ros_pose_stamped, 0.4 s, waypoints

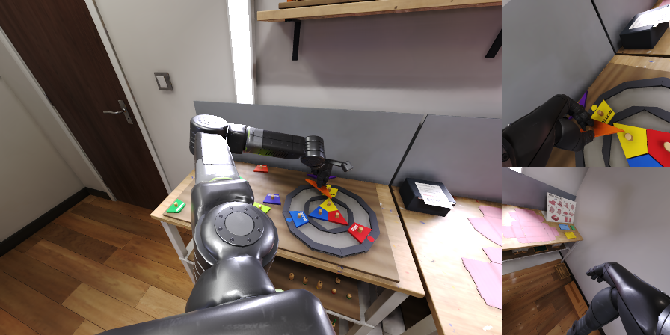R 313 -385 552, 0 0 -100, 100 0 0, 96, tips 15 -12 123, 21 106 124, 4 106 125, -13 107 122, -28 104 102. L 378 584 87, 0 0 -100, -78 -63 0, 5, tips 15 -37 125, 24 -56 126, 6 -56 126, -10 -41 64, -21 -39 58. Base. Head 79 36. Camera 33 87 582, 12 80 -59, 98 -19 -5
right_pose: {position: {x: 0.3127, y: -0.3852, z: 0.5522}, orientation: {x: 0.707, y: 0.707, z: 0.001, w: 0.001}}
right_gripper: {position: 0.0960}
right_thumb: {thumb_x: 0.0149, thumb_y: -0.0120, thumb_z: 0.1231}
right_index: {index_x: 0.0211, index_y: 0.1056, index_z: 0.1242}
right_middle: {middle_x: 0.0039, middle_y: 0.1063, middle_z: 0.1253}
right_ring: {ring_x: -0.0126, ring_y: 0.1067, ring_z: 0.1216}
right_little: {little_x: -0.0282, little_y: 0.1043, little_z: 0.1022}
left_pose: {position: {x: 0.3785, y: 0.5840, z: 0.0873}, orientation: {x: -0.903, y: 0.430, z: -0.001, w: 0.002}}
left_gripper: {position: 0.0046}
left_thumb: {thumb_x: 0.0151, thumb_y: -0.0366, thumb_z: 0.1246}
left_index: {index_x: 0.0236, index_y: -0.0561, index_z: 0.1257}
left_middle: {middle_x: 0.0063, middle_y: -0.0564, middle_z: 0.1255}
left_ring: {ring_x: -0.0099, ring_y: -0.0408, ring_z: 0.0636}
left_little: {little_x: -0.0209, little_y: -0.0392, little_z: 0.0575}
base: {forward: 0.0000, left: 0.0000, turn_left: 0.000}
head: {pan: 1.381, tilt: 0.622}

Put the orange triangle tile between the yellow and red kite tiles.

right_pose: {position: {x: 0.3128, y: -0.3853, z: 0.5521}, orientation: {x: 0.707, y: 0.707, z: 0.001, w: 0.001}}
left_pose: {position: {x: 0.4112, y: 0.5139, z: 0.0859}, orientation: {x: -0.833, y: 0.553, z: -0.002, w: -0.001}}
left_gripper: {position: 0.0000}
left_thumb: {thumb_x: 0.0153, thumb_y: -0.0413, thumb_z: 0.1234}
left_index: {index_x: 0.0231, index_y: -0.0544, index_z: 0.1251}
left_middle: {middle_x: 0.0062, middle_y: -0.0543, middle_z: 0.1245}
left_ring: {ring_x: -0.0100, ring_y: -0.0411, ring_z: 0.0635}
left_little: {little_x: -0.0205, little_y: -0.0392, little_z: 0.0574}
base: {forward: 0.0000, left: -0.0001, turn_left: 0.000}
